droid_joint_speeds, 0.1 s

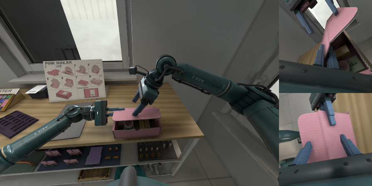R joints 83 34 -68 109 -82 79 -15, 416 -17 924, 1 51 -86, 100 -2 -1, 74. L joints 40 48 -51 104 -42 44 -129, 441 46 873, 6 -100 -7, -63 2 -78, 9. Torso joints 259. Base. Camera 116 -8 1204, 82 -7 -57, -9 -100 0

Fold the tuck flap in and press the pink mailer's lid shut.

[-0.14, 0.10, -0.12, 0.24, -0.39, -0.22, 0.04, 0.39, -0.01, 0.01, 0.01, 0.02, 0.00, 0.00, 0.00, 1.00, 0.000, 0.000, 0.000, 0.00]
